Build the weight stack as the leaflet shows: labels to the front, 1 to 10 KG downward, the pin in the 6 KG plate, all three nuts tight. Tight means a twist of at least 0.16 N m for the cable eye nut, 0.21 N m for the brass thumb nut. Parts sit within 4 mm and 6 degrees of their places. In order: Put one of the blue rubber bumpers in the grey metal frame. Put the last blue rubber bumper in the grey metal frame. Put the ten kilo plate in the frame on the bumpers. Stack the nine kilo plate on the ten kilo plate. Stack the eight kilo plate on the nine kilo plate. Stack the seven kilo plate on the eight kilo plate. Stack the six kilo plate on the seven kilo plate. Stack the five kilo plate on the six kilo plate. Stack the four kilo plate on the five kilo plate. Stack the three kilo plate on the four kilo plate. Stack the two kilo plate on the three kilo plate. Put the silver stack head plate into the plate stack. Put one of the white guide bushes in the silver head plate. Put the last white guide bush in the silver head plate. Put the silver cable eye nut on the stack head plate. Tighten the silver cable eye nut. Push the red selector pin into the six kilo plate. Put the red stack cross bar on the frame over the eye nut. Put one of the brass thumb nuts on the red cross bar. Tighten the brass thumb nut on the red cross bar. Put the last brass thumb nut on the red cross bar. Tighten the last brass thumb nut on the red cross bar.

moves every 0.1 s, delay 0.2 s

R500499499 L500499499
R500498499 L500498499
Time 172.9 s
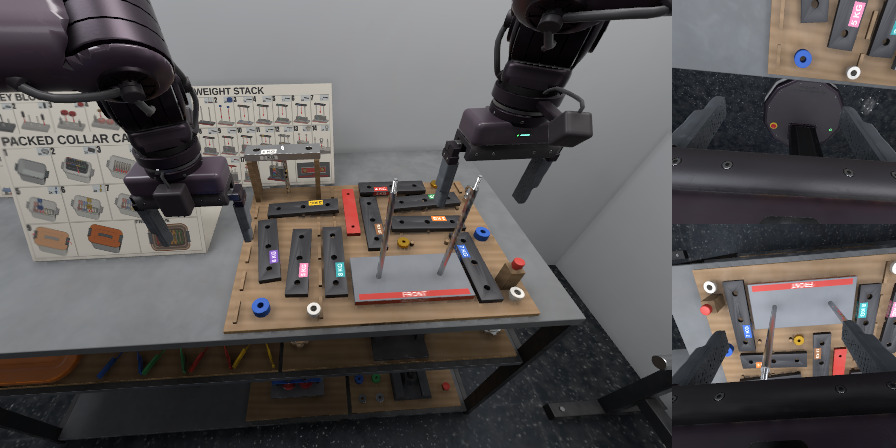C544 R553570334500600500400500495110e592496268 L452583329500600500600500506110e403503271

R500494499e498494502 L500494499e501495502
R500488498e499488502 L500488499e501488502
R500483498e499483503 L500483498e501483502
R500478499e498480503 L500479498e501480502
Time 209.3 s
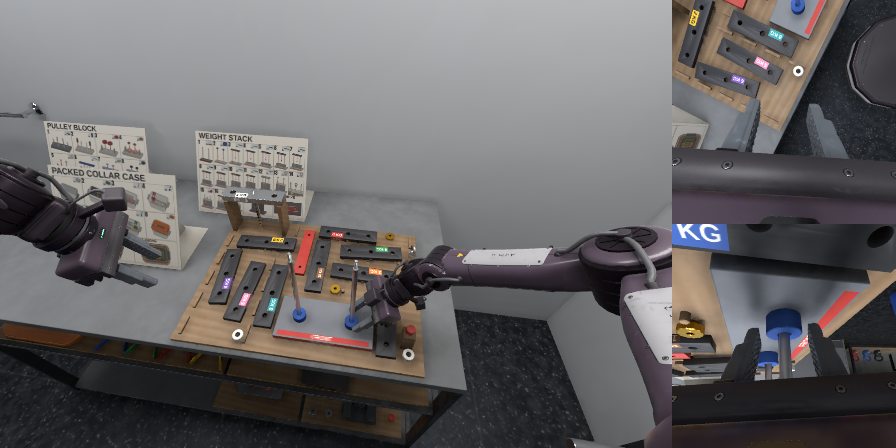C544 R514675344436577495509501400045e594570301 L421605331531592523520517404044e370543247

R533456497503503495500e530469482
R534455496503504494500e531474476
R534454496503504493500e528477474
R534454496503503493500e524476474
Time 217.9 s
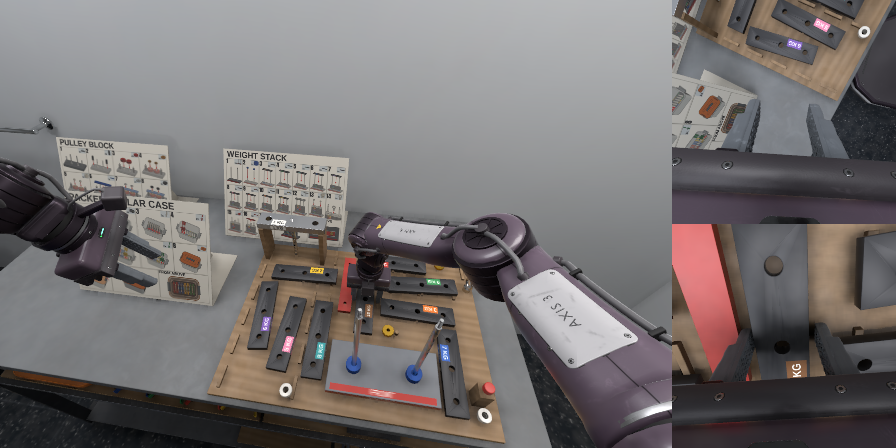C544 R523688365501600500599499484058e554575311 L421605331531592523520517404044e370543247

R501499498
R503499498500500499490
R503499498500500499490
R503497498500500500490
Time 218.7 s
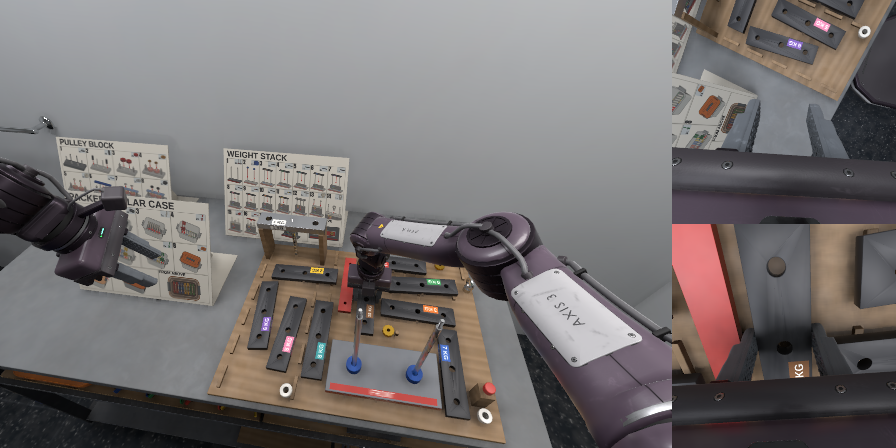C545 R524685364501600500599499483050e558571311 L421605331531592523520517404044e370543246

R503442482498522501500
R502442480498524501500
R502442480497525502500
R503442481497525502500e521471495 Le501498504
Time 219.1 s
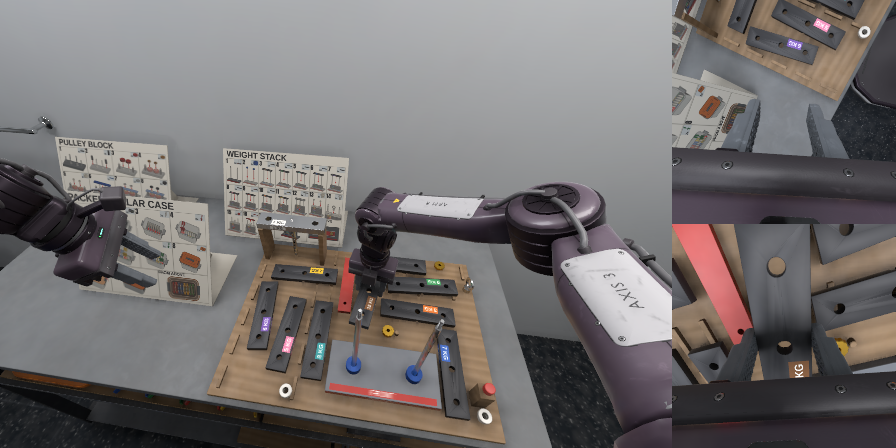C545 R524664358500600498590499456050e572559311 L421605331531592523520517404044e370543246

R503442480497525501500e515461494
R502443479498524501500e512458492
R502446477499524501500e513457488
R504450475499525500500e512460486
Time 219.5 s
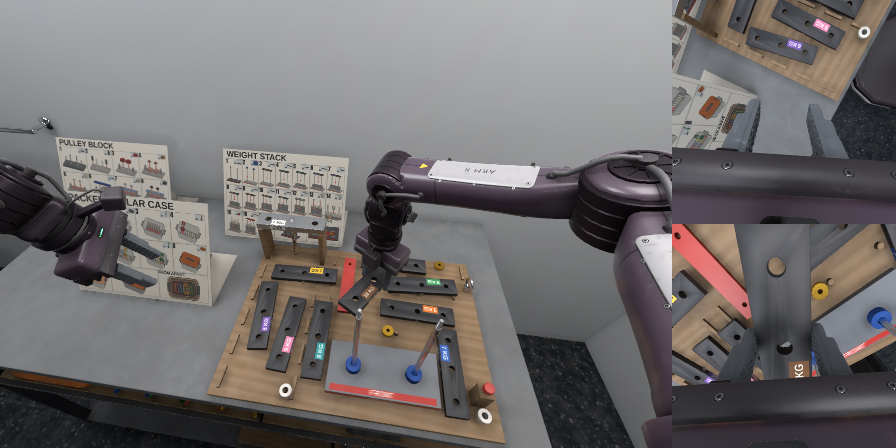C545 R525640350497600495567499425050e582544307 L421605331531592523520517404044e370543246

R505455472500525499500e512465484
R505462469501525498500e511470484
R506470465501525498500e511474483
R506477461501524498500e512480483
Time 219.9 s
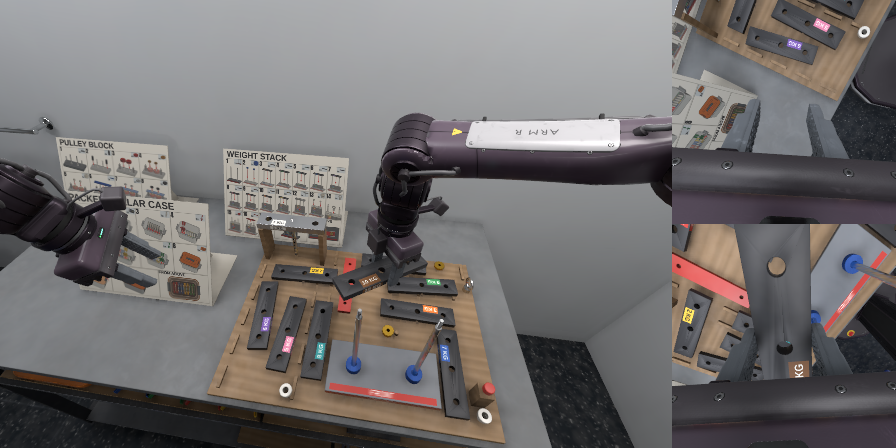C544 R526620339497600497533499406050e589528300 L421605331531592523520517404044e370543247

R507485459501523499500e511484484
R507492460501521499500e511489487
R505497467500516499500e507497493
R504500477500510499500e504501497
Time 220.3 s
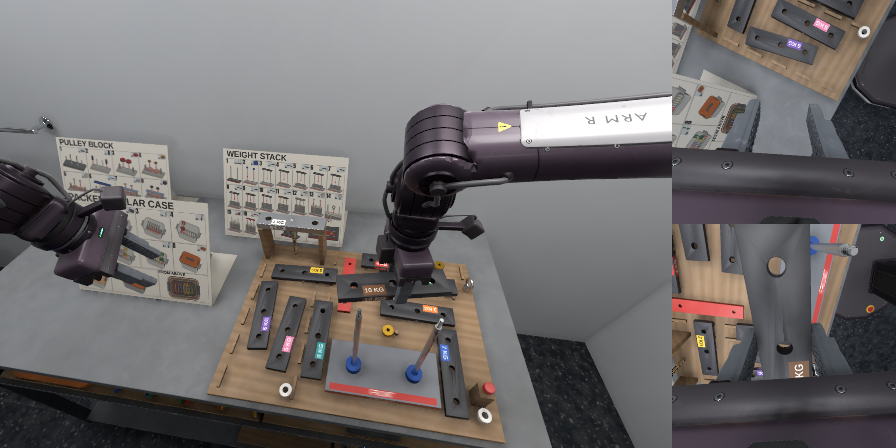C544 R529613322500600500497500400050e595521293 L421605331531592523520517404044e370543247

R502499489500505500500e502501499
hold
hold
R500496498
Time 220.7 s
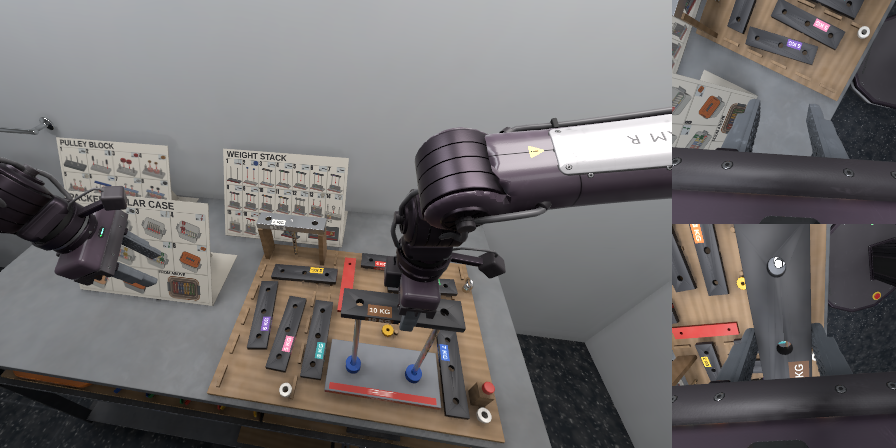C544 R530614314501600501483501401050e596521292 L421605332531592523520517404044e370543247

R501497497
R501502497500500501500
R501508498
R501512498
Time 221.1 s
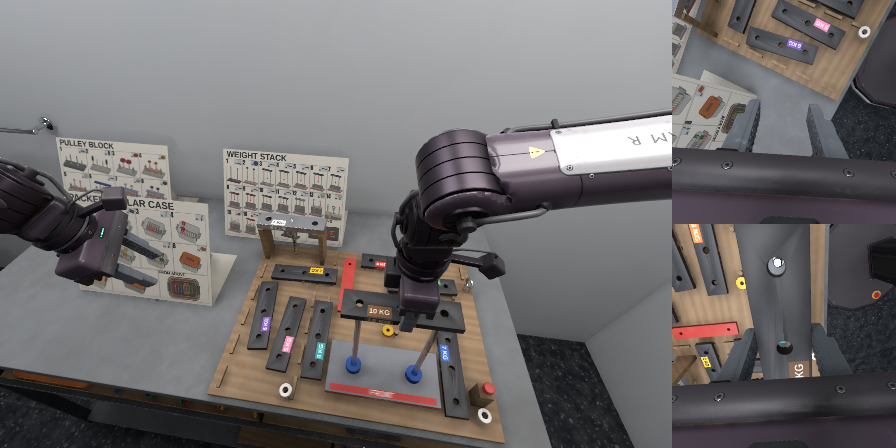C544 R530614314501600500483500401050e596522292 L421605331531592523520517404044e370543247

R501512499
R501509499
R501505498e498502502
R500505497e497502502
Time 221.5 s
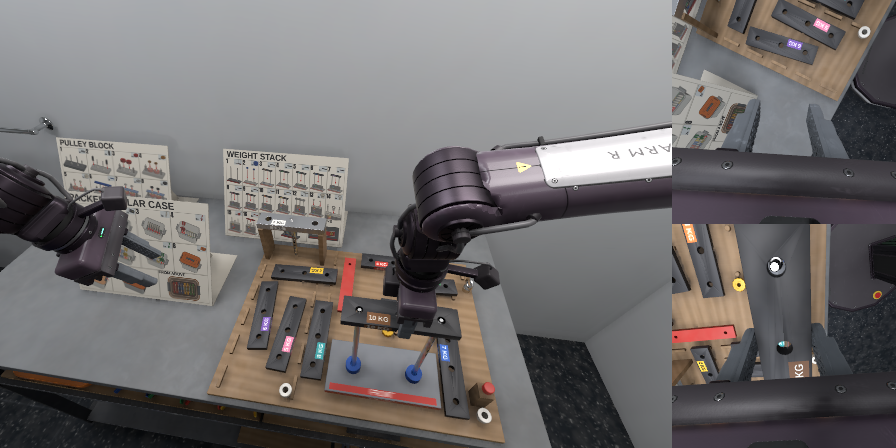C544 R530621314501600500483500401050e596525294 L421605331531592523520517404044e370543247

R501508498e497503503
R501515498501500501500e496507505
R500521499503500501500
R501529499505500500500
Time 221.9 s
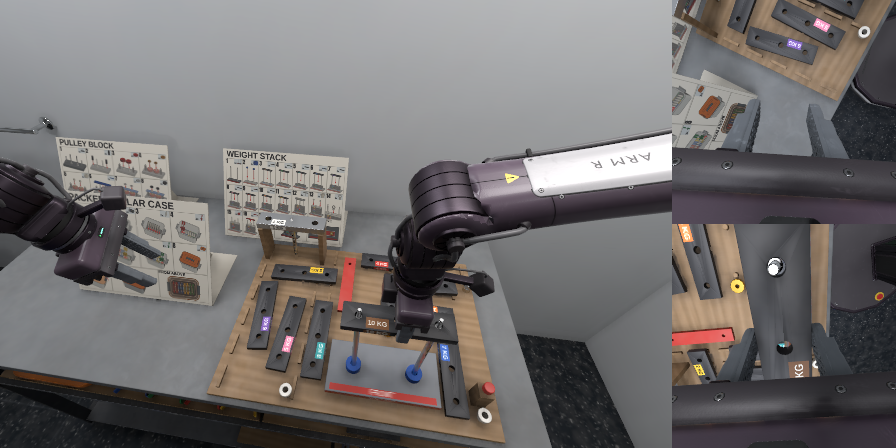C544 R530626314501600500484501401050e595527296 L421604331531592523520517404044e370543247

R501535499506500499500
R501539498505500499500
R500540498e494533512
R501541498e495536510
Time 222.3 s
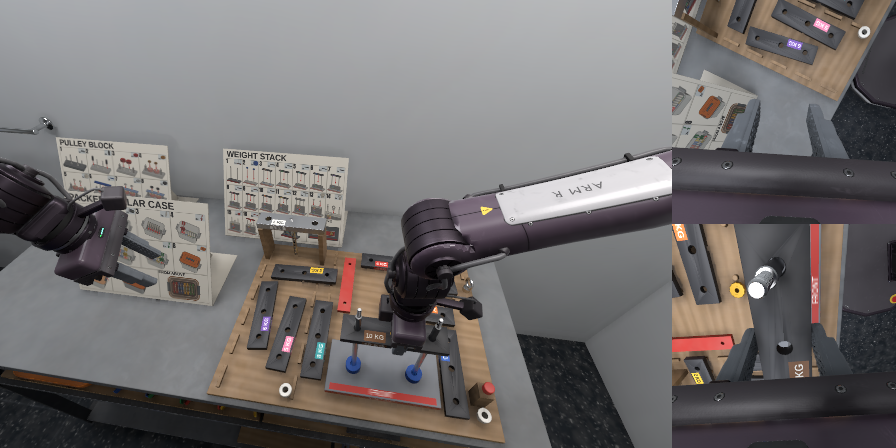C544 R530641314502600508484508402050e591536301 L421605331531592523520517404044e370543247

R501541498
R501541498e497535505
R500539498e497534503
R500531498e496524502
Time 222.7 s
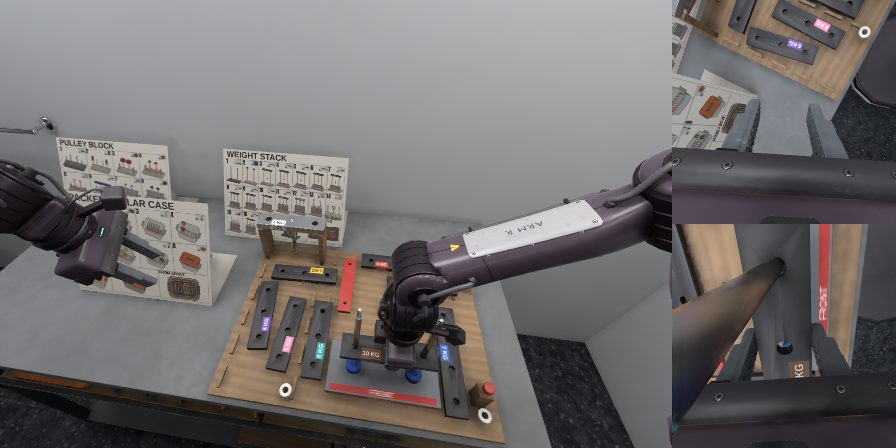C544 R530662314502600509484509402050e589552305 L421605331531592523520517404044e370544247

R501521498e499520499
R500513498e502516498
R500507498e503511498
Re502506498
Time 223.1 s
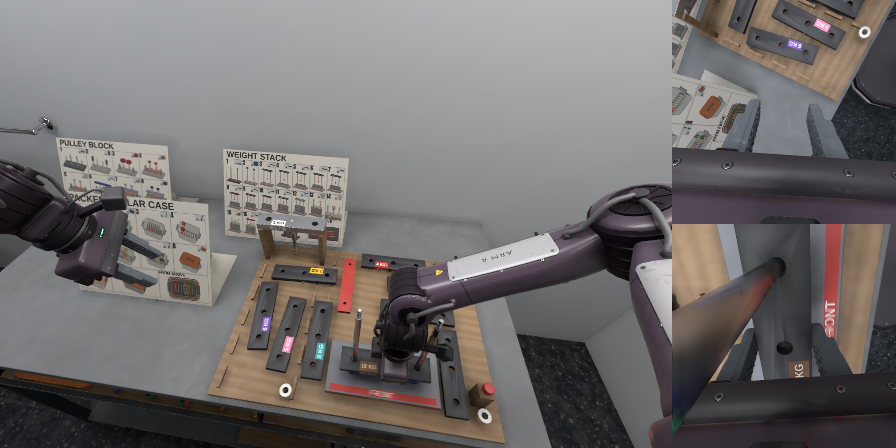C544 R530675314502600509484509402050e588560305 L421605331531592523520517404044e370543247

hold
hold
R501497498
R501500498500500500510
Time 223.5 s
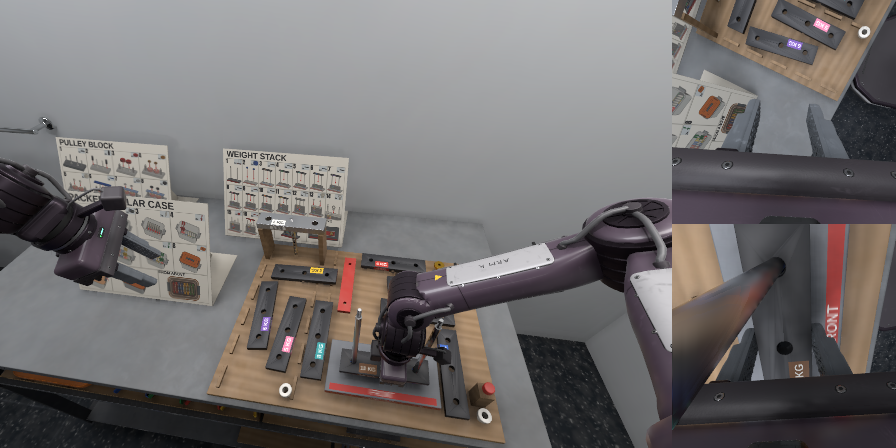C544 R530677314502600509484509402050e589564305 L421605331531592523520517404044e370543247

R501499498500500500508
hold
hold
R502498499
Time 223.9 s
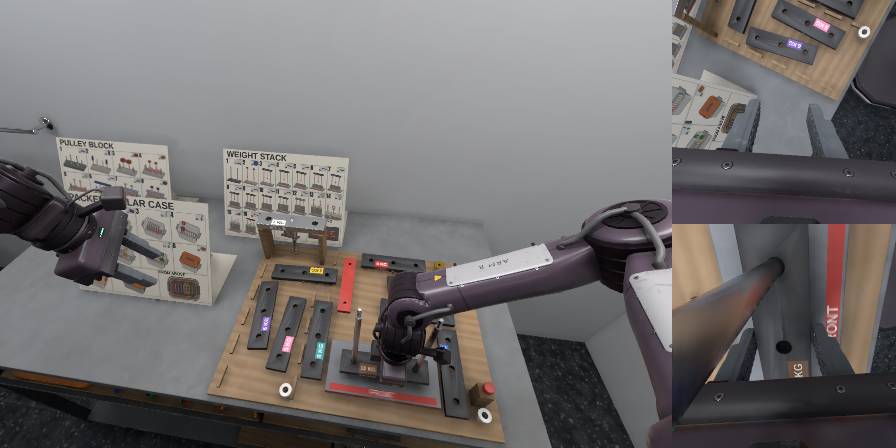C544 R530678314502600509484509402059e589564305 L421605331531592523520517404044e370543247

R502488499
R501475499
R500461499e508477499
R500451499e509471497 Le501499503
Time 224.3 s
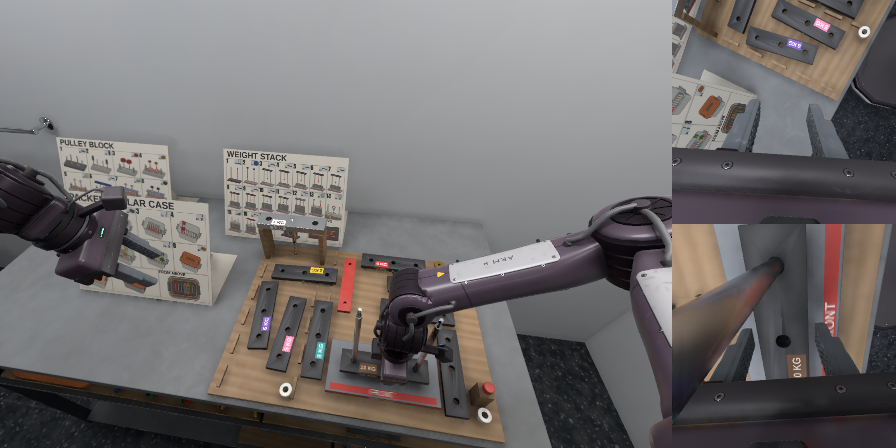C544 R530672314502600509484509402058e590561304 L421605331531592523520517404044e370543247

R501448500e508470495
R501451505
R500467524499499500500
R500486545498499500500
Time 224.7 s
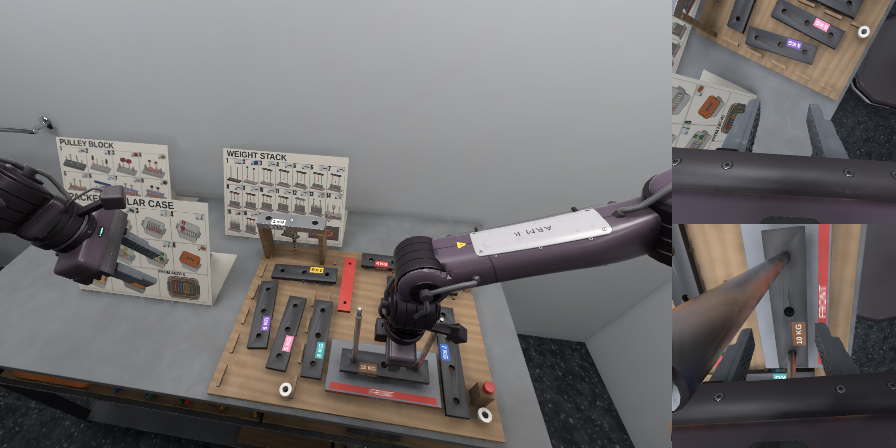C544 R530651314502600509484509402058e594550303 L421604331531592523520517404044e370543247

R500501557498499500500
R502509560498498501500e480501511
R510515557498498501500
R520519552499498500500
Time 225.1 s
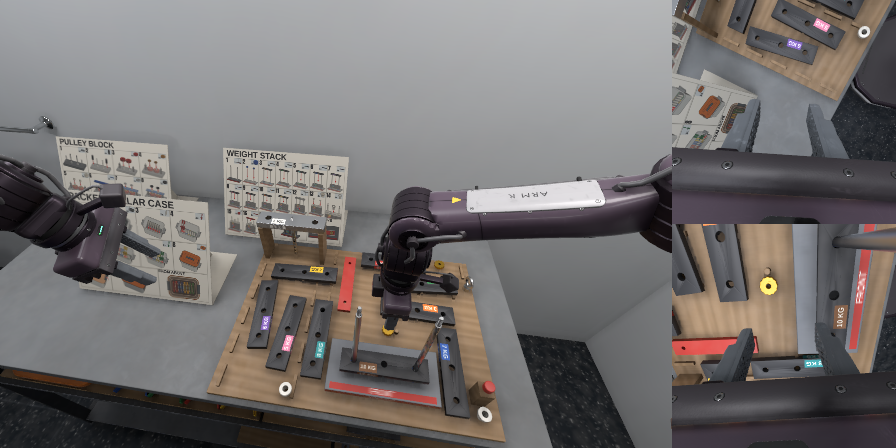C544 R530648338501600506486506401058e589546305 L421604332531592523520517404044e370543247

R530524544499498500500
R537527539499499501500
R543531533499499501500
R546531528499498500500
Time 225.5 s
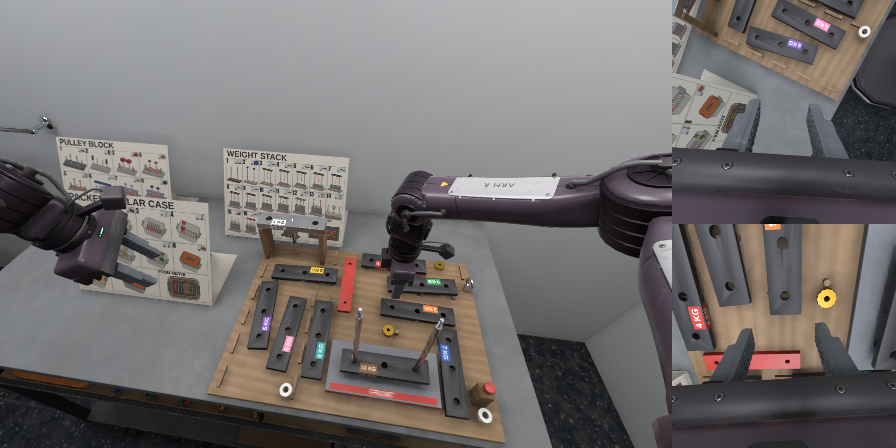C544 R540657357500600503488503401058e585550307 L421604331531592523520517404044e370543247

R545529523499498500500
R540526519499499500500
R531520513
R521513507500499500500
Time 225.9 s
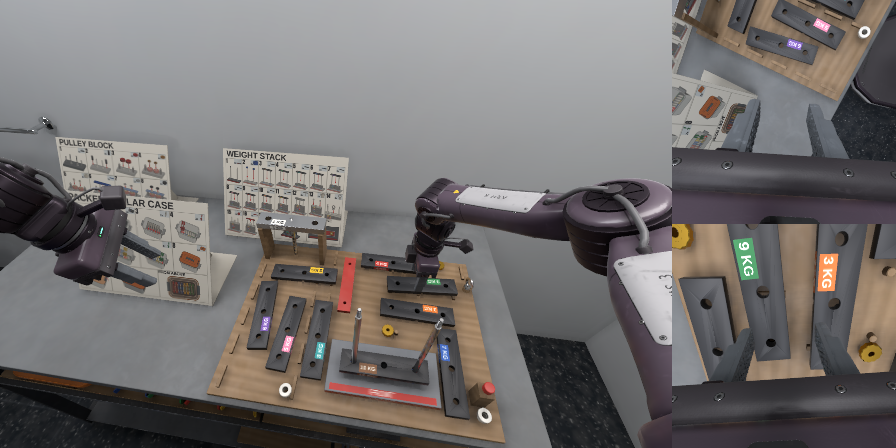C544 R561672370500600500491500400058e580562308 L421604331531592523520517404044e370543247

R511506503
hold
hold
hold
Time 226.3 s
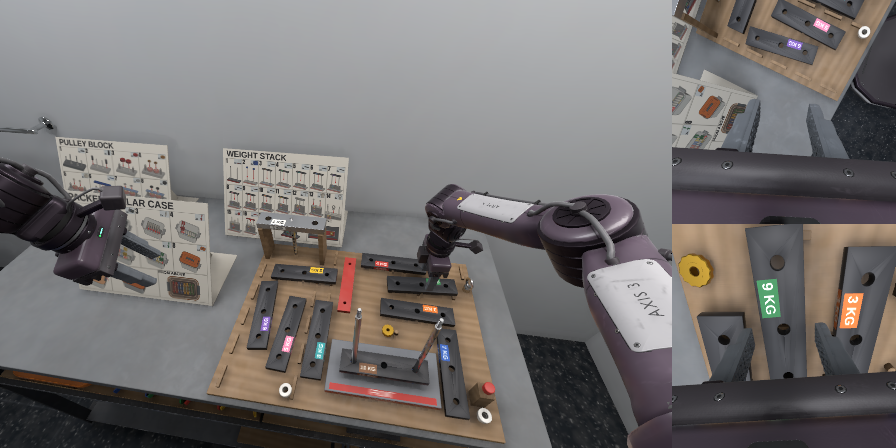C544 R567675373499600499492499400058e578566309 L421604331531592523520517404044e370544247

R501508498
R502517498501500499500
R502518498
R501513499
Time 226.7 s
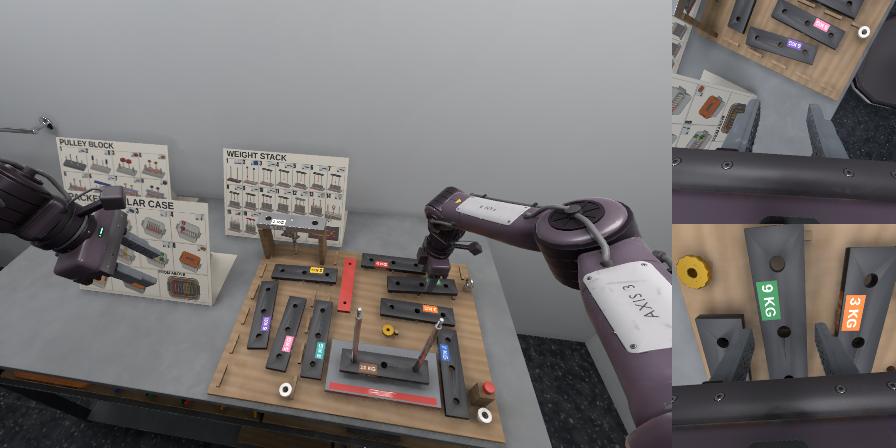C544 R567679373500600500492500400058e576569309 L421604331531592523520517404044e370543247

R501510499e487517499
R500509498501500500460e489516499
R501505497500501500460e491510499
R501500498500500500460e493505500
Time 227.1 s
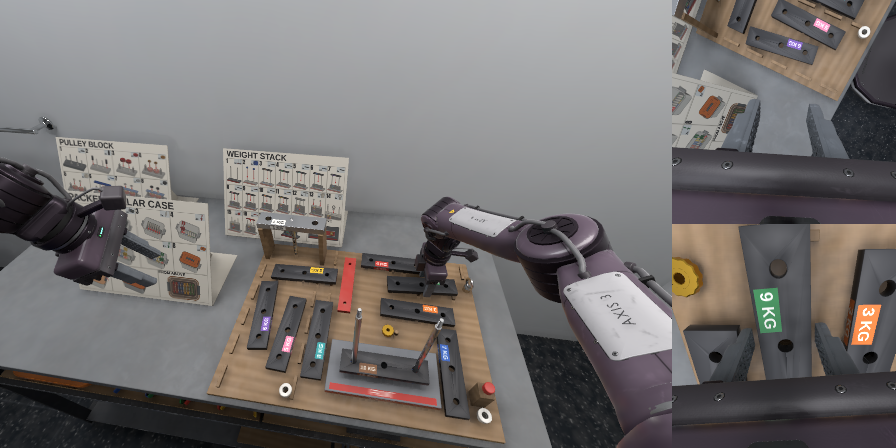C544 R567684373501600500492500400058e574573308 L421605331531592523520517404044e370544247

hold
R501499498500500500460
R501499498500500500490
R501497498500500500490
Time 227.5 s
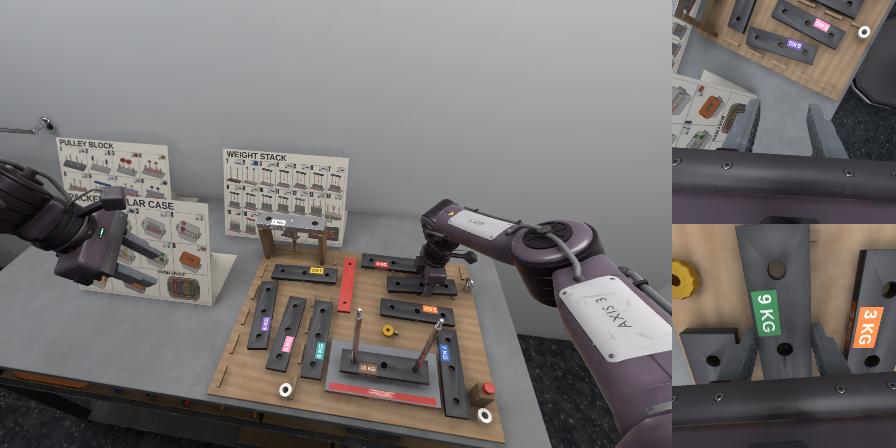C544 R567685373501600500492500400050e573575308 L421605331531592523520517404044e370544247

R500488497500499500490
R499476495500497500500
R495465492501488502500
R492459488501478503500
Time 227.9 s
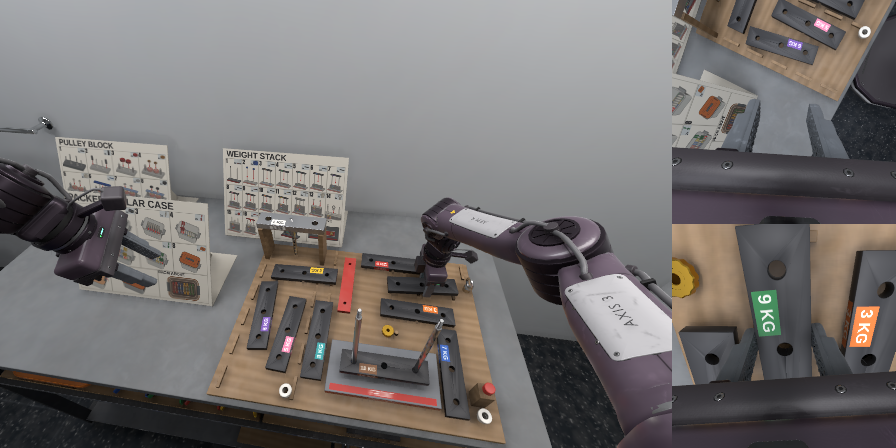C545 R567682371501600500494500400050e576571307 L421605331531592523520517404044e369543246

R491459486501474503500
R491462486500473503500
R491465485500473503500
R490465486500474504500
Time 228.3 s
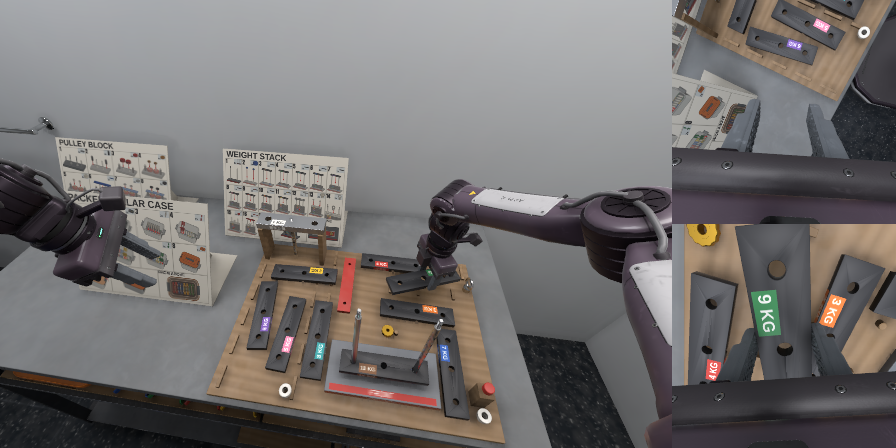C544 R563668367498600501527502404050e586561306 L421604331531592523520517404044e369544246

R490465486500474503500
R490464486500474503500
R490464485500474503500
R490464485500473503500
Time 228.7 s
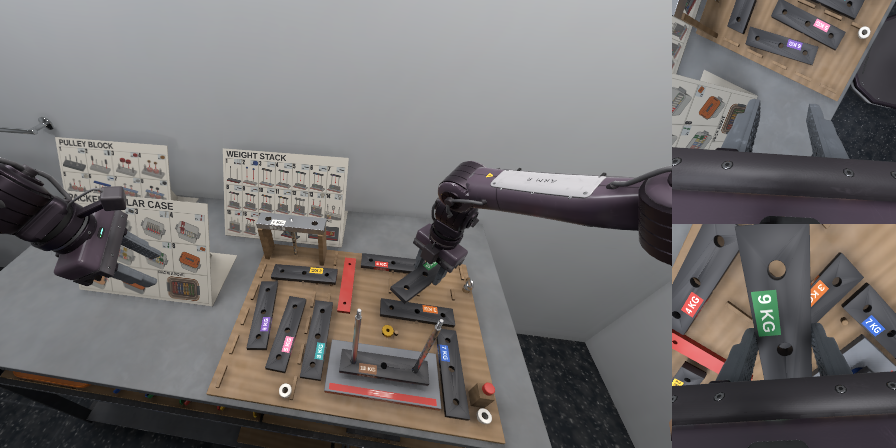C545 R558652361493600499567504426050e594547301 L421605331531592523520517404044e369544246

R490465485500473503500
R491465486500474503500
R491466485500474503500
R490467484500474503500
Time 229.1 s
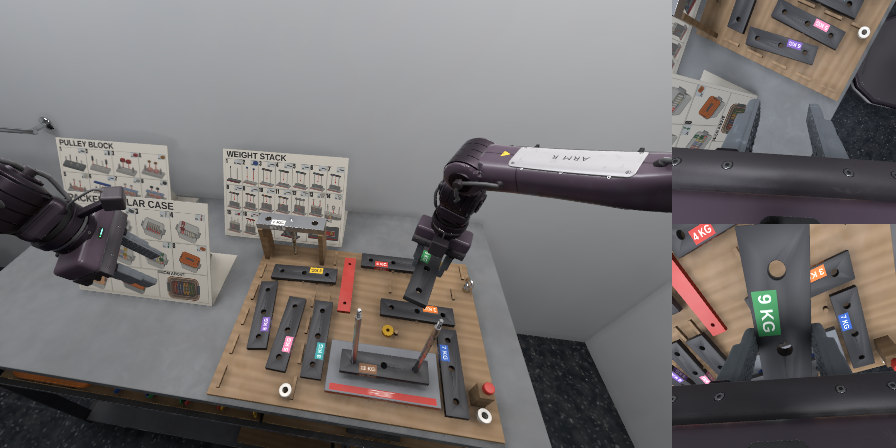C544 R554637355490599496592507461050e597538298 L421605331531592523520517404044e369544247

R490470483501474502500
R489472483502474501500
R489474482502474500500
R488476481502474499500
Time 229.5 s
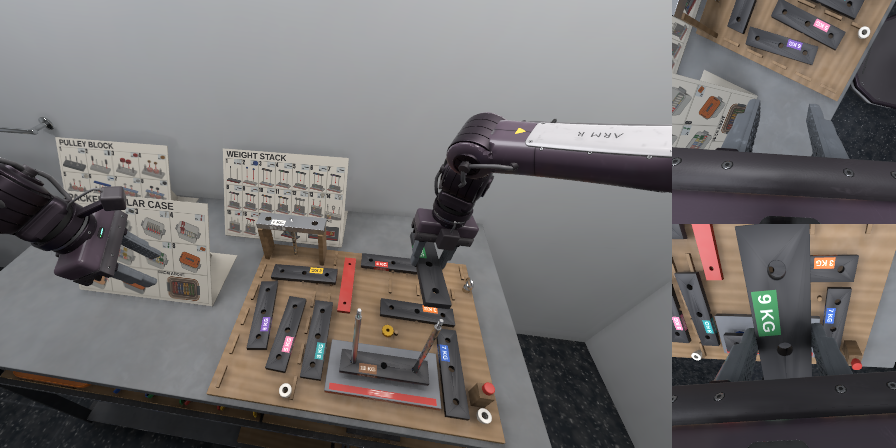C544 R549625348490599493599510501050e598531295 L421605331531592523520517404044e369544247

R488479479502474499500
R487481479502474500500
R487484478502474500500
R487486477502474499500
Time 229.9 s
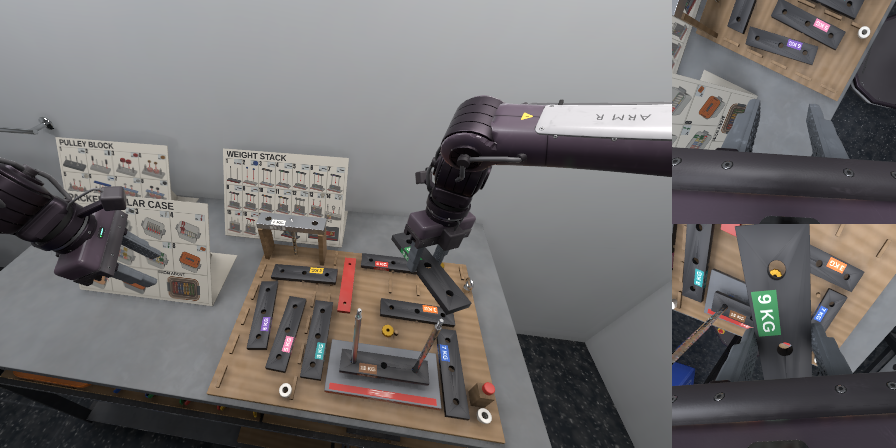C544 R544617340494600494590508542050e598525292 L421605331531592523520517404044e370544247

R486488476502474499500
R484490475502474500500e493489498
R484493474502474500500e492489499
R484495473502474499500e491491501
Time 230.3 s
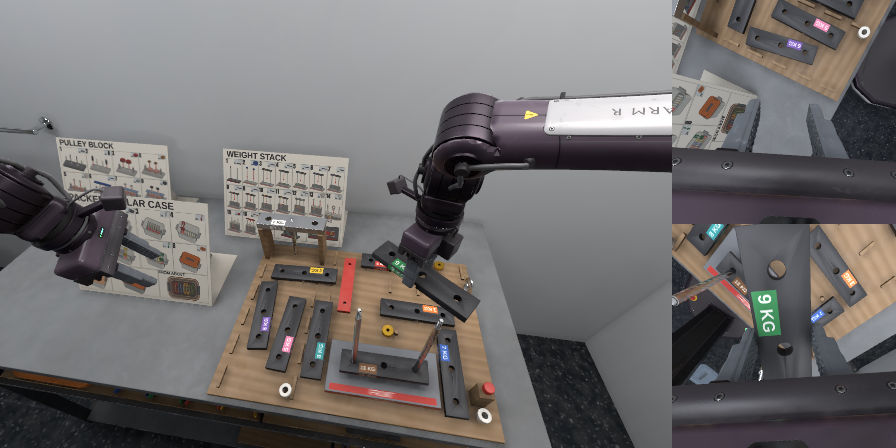C544 R538613331497600496569506572050e597521291 L421605331531592523520517404044e370543247

R483497473502474499500e489492502
R483498474502475499500e489493503
R486499477502480500500e490494502
R490500482501485500500
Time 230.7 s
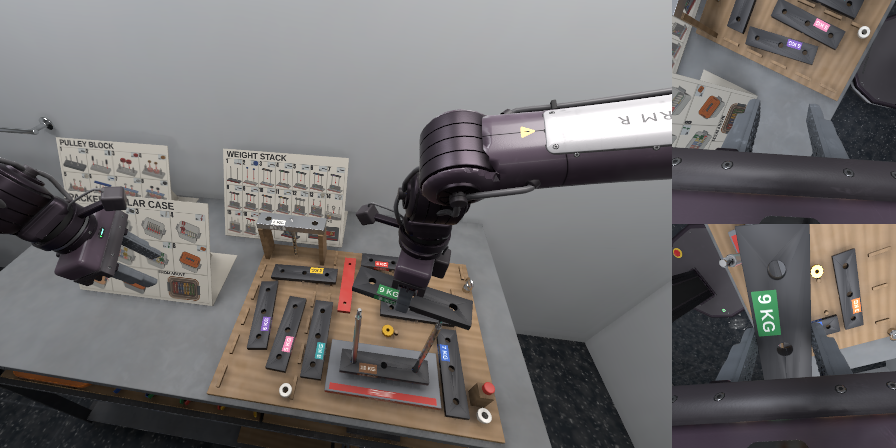C544 R529613319499600499530501595050e593517291 L421605331531592523520517404044e370544247

R496498490500492500500
R500497497500498500500
hold
hold
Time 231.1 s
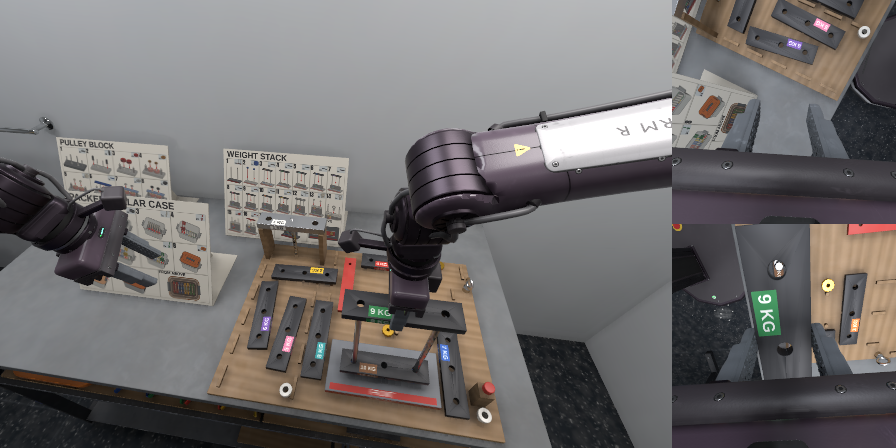C544 R526614314499600500516500599050e592516291 L421605331531592523520517404044e370543247

R501503498
R500509498501500499500
R500512499
R501512499
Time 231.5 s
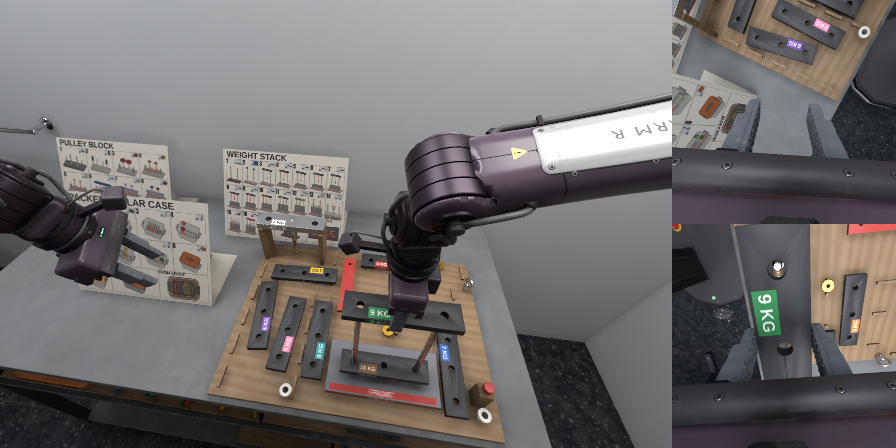C544 R526617314500600500516500599050e591517293 L421605331531592523520517404044e370544247

R502509499
R502506498
R501507498
R501512498499500500500
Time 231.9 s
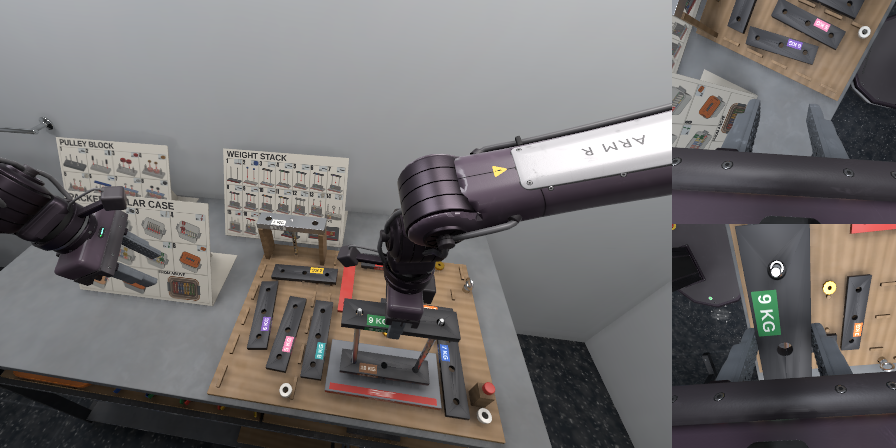C544 R526623314500600500516500599050e590520295 L421605331531592523520517404044e370543247

R501521499497501500500
R501528499496501500500e490516513
R501535499495500500500e488520515
R501539498495500501500e492530515
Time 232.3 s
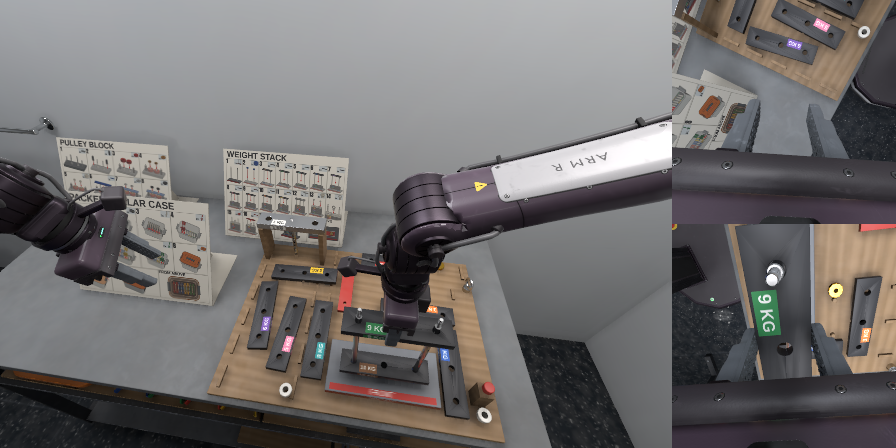C544 R526633315500600496517504599050e587525299 L421605331531592523520517404044e370543247

R501542498497500501500e495536514
R502543498e494536512
R502543499e493539510
R501541499e496540507
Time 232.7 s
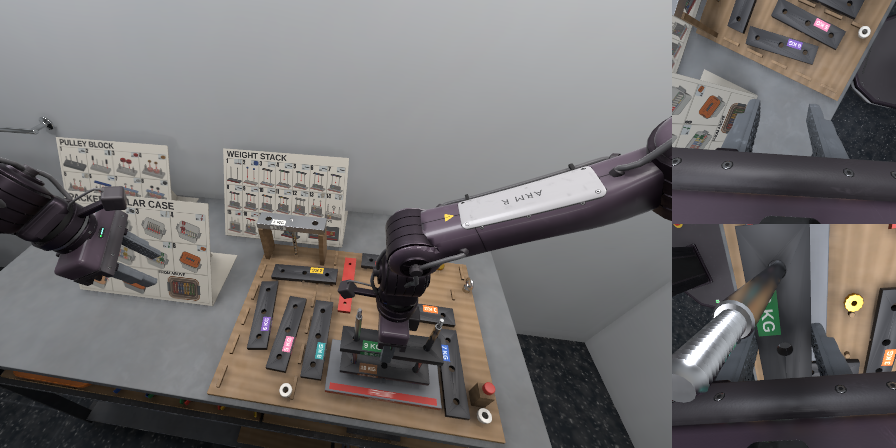C544 R526654314499600491516509598050e585540305 L421605331531592523520517404044e370543247

R500533498e498537504 Le501497503
R501525498e499530501
R501515499e501521499
R501506499e500514499
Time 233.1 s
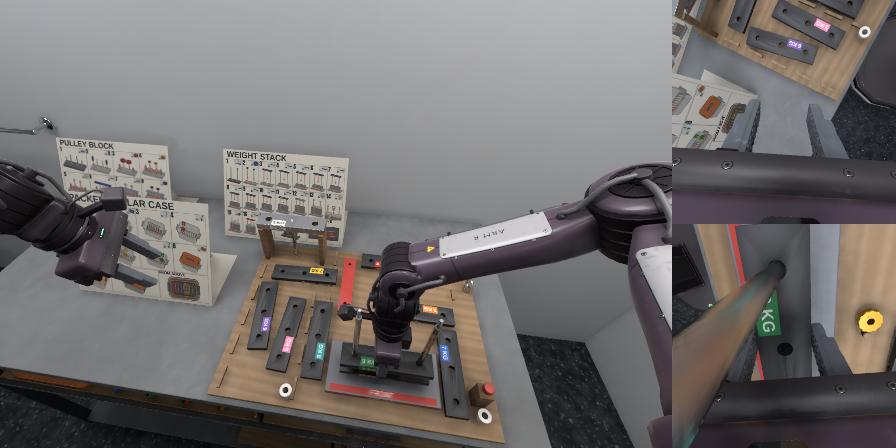C544 R526671314499600491516509598050e584556307 L421604331531592523520517404044e370543247

R501500498e498507500
R501498498e497501501
hold
hold
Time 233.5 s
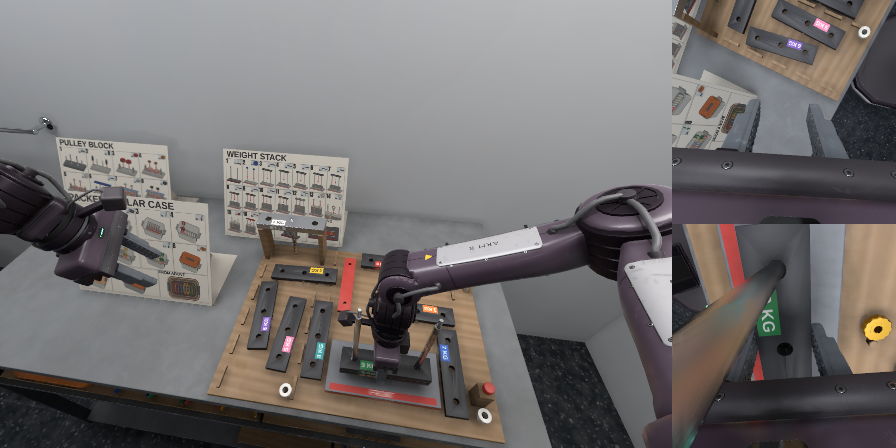C544 R526674314499600492516508598050e585560307 L421605331531592523520517404044e370543247

R500499498500500500510
R501499498500500500508
R501498498
hold
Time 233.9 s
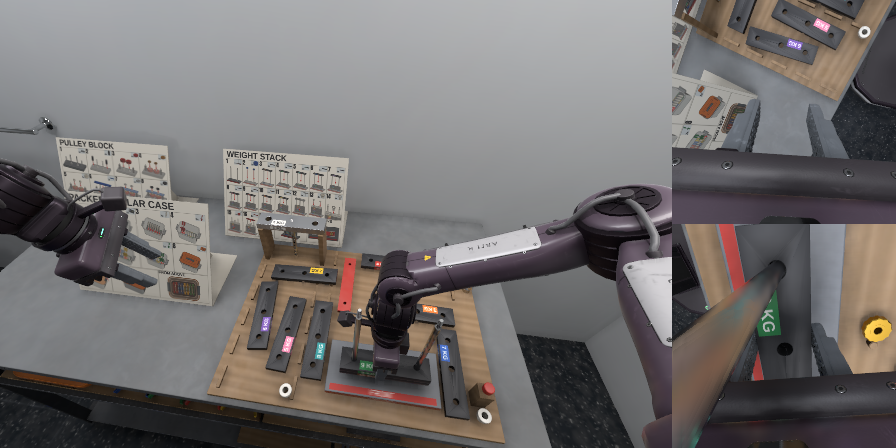C544 R526674314499600492516508598050e585560307 L421605331531592523520517404044e370543247

R502497500
R502488500
R501476499
R501463499
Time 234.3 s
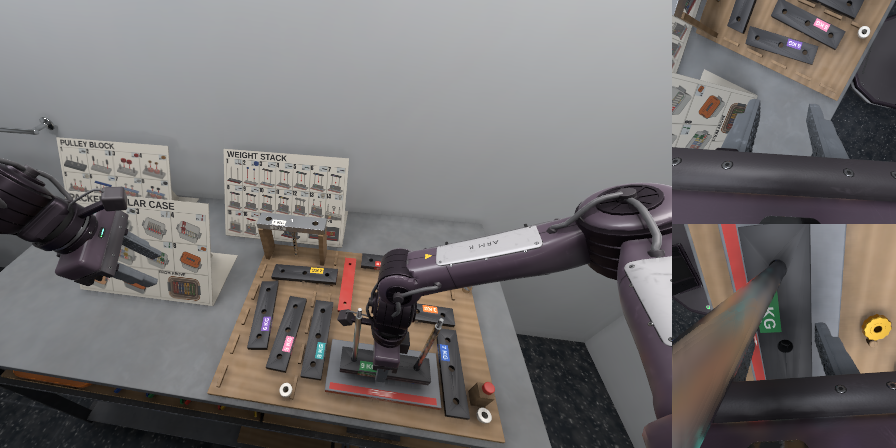C544 R526671315499600491516509598058e586559307 L421605331531592523520517404044e370543247

R501453499
R501449499
R501449499
R499453505500502500500e502475495
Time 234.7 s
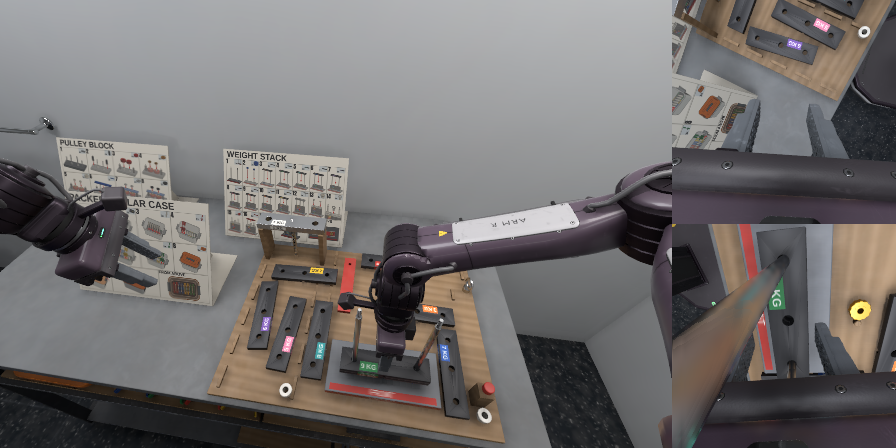C544 R526652315499600492516508598058e590549305 L421605331531592523520517404044e370543247

R498460512500505499496e499477497
R496478522500514499500
R492495532501523499500
R491507537501526499500
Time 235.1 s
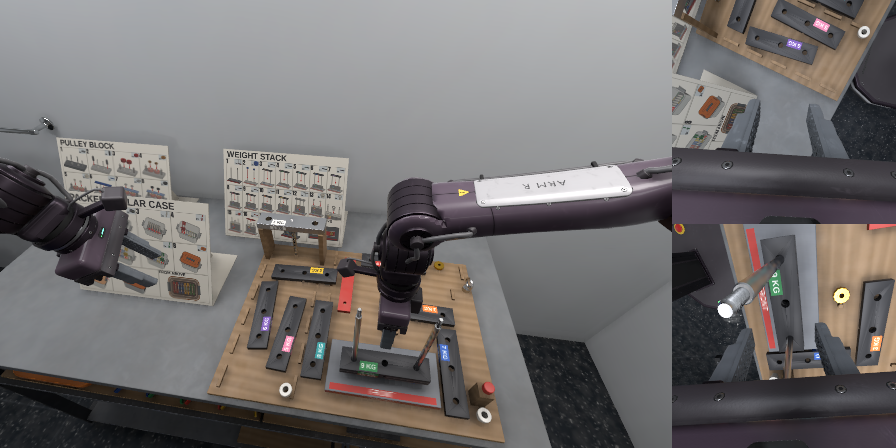C544 R524635321498600493527508596055e591540303 L421605332531592523520517404044e370543248

R489513537502526499500
R486517530503526499500
R482520521503527499500
R479524513502527499500
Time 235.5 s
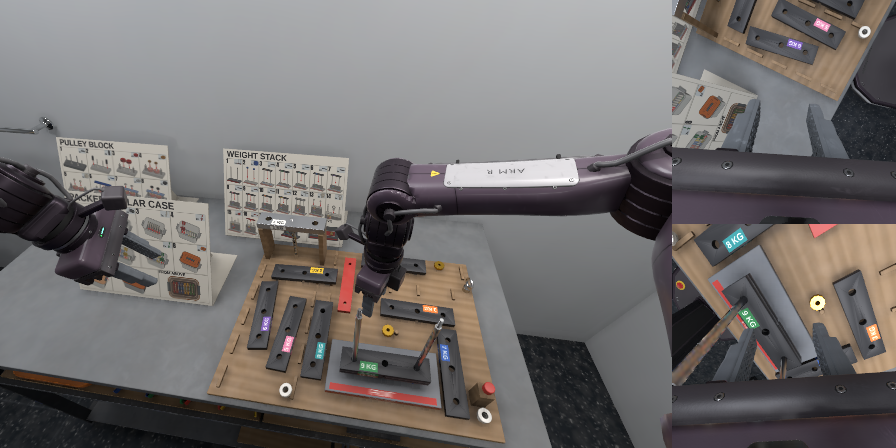C544 R520640335498600495559505580054e585543306 L421605331531592523520517404044e370543247

R478526508502526499500
R476528504503526500500
R475530500503527500500
R474531497502527499500
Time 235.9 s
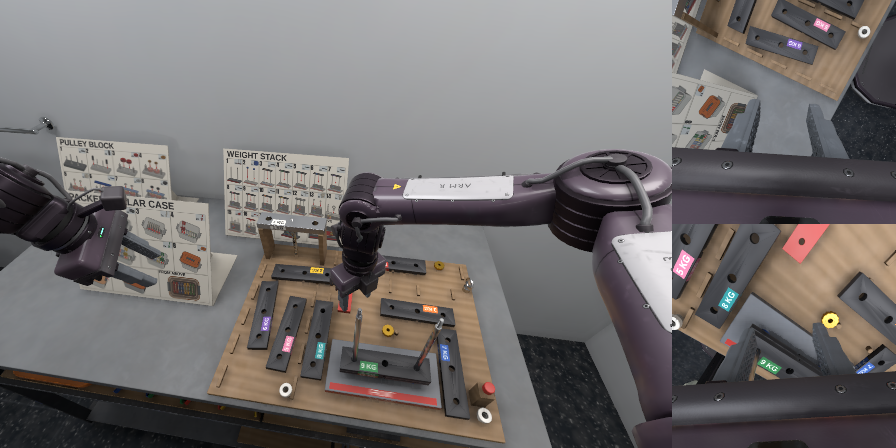C544 R509652341498600499589502545054e572555312 L421605331531592523520517404044e370543247

R473531494502526499500
R472531492503526499500
R473530492503525499500
R479524493502519500500
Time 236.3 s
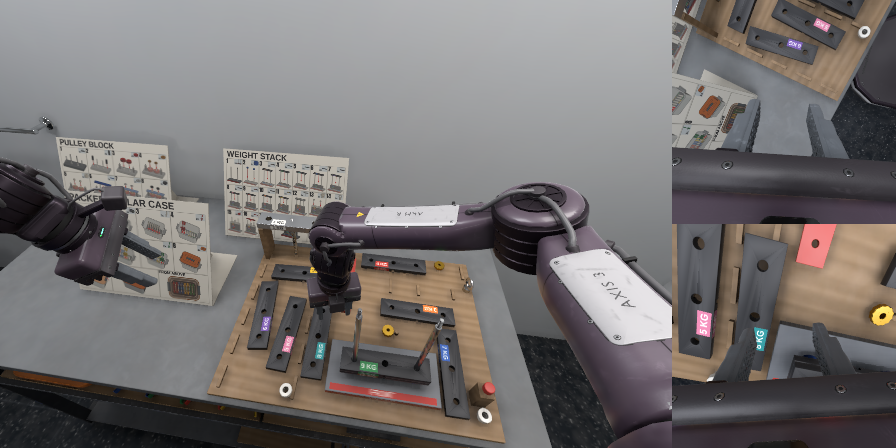C544 R496667340501600502600499505054e558567312 L421605331531592523520517404044e370543247

R487516494501513500500
R494508497501507500500
hold
hold
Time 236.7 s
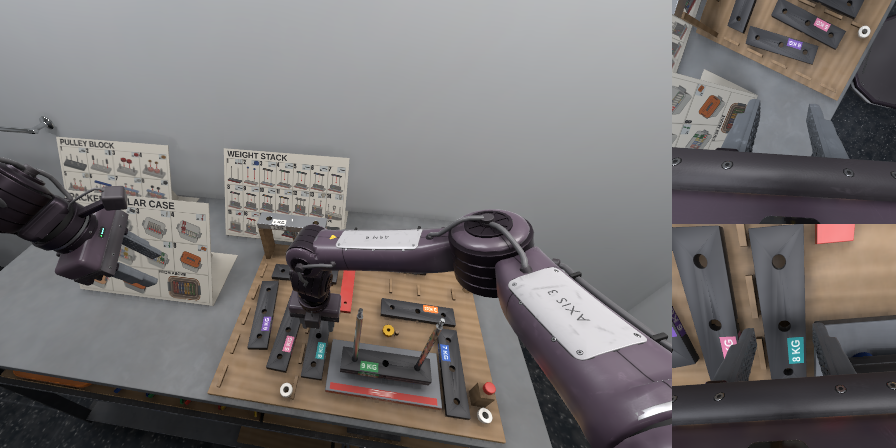C544 R489675338502600504599499483054e550574311 L421605331531592523520517404044e370543247

hold
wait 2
R502499499
hold
R502499500
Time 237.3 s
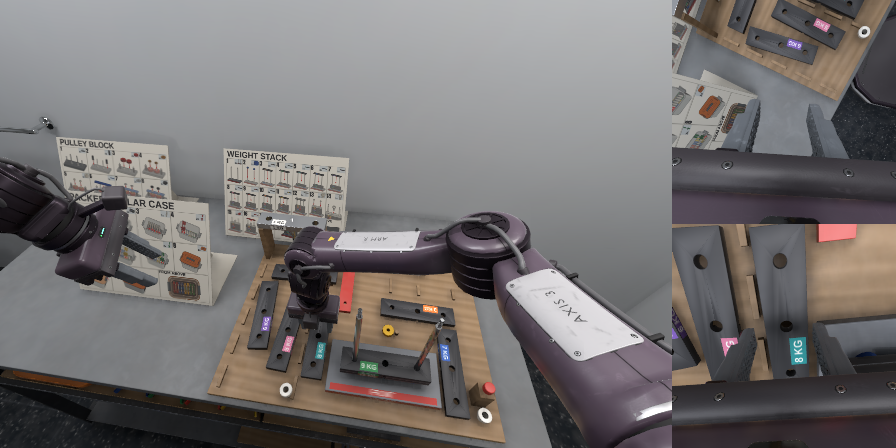C544 R489675338502600504599499483054e550573311 L421605331531592523520517404044e370543247

hold
R501499499
hold
R501501499
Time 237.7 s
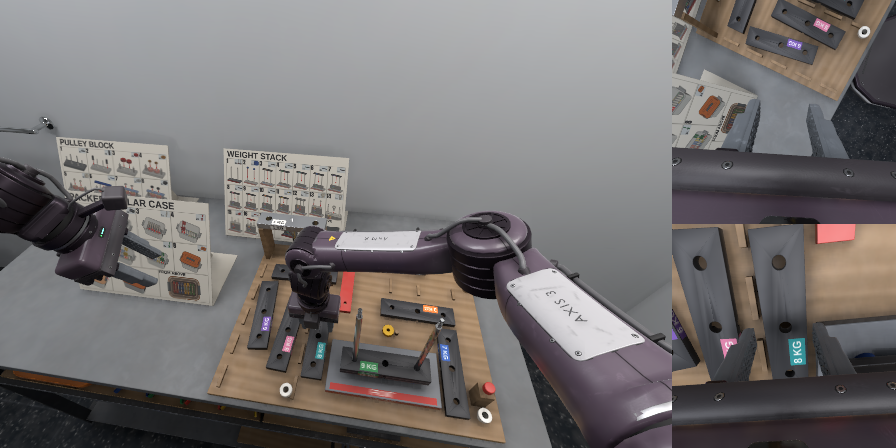C544 R490675338502600504599499483054e550573311 L421605331531592523520517404044e370543247

R501503499
R502504499
R502505500
R501505500
R501505499
